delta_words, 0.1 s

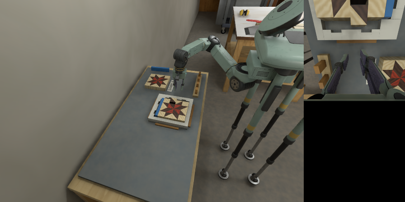R 144 706 894, 0 100 -1, -94 0 33, 32. Base. Camera 1647, -4 68 73, 100 7 0

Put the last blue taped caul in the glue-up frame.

R left 1 down 1 tipaway 0 B490484500
